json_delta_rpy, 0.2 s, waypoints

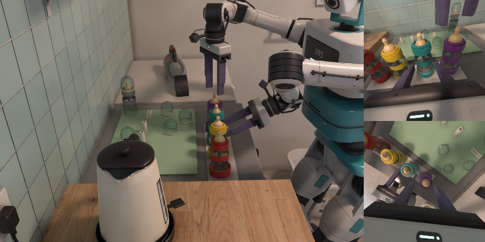R 459 -119 183, 0 0 -100, 29 -96 0, 67. L 453 -34 57, 88 -15 -46, -17 -99 0, 66. Base. Camera 738 1024 679, -12 -87 -47, -99 16 -4

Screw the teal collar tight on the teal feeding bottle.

{"right": {"position": {"x": 2.6, "y": 17.2, "z": 0.5}, "rotation": {"roll": 0.0, "pitch": 0.0, "yaw": 26.5}}, "left": {"position": {"x": 16.4, "y": -2.8, "z": -1.2}, "rotation": {"roll": 0.1, "pitch": -0.1, "yaw": 0.0}}}
